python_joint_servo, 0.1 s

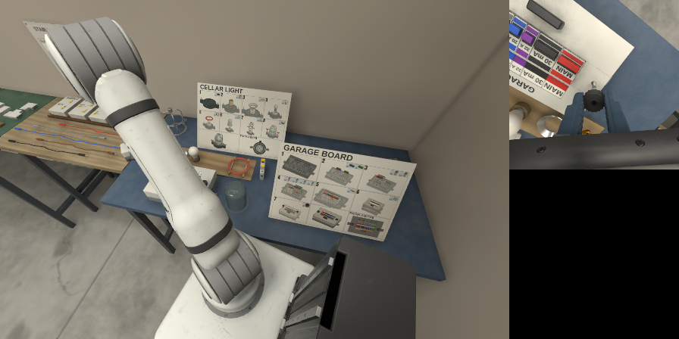R joints 24 34 106 0 40 -166, 540 -209 135, 0 0 -100, 61 79 0, 23. Torso joints 535. Base. Head -64 51. Camera -42 82 760, 27 -56 -78, -90 -44 0
arm.servo_j([0.411, 0.589, 1.848, 0.001, 0.701, -2.896])
arm.gripper.move(0.023)
torso.move(0.535)
base.move(0.000, 0.000, 0.000)
head.move(-1.117, 0.898)

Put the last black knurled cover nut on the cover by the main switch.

arm.servo_j([0.411, 0.598, 1.850, 0.004, 0.687, -2.902])
arm.gripper.move(0.013)
head.move(-1.116, 0.898)
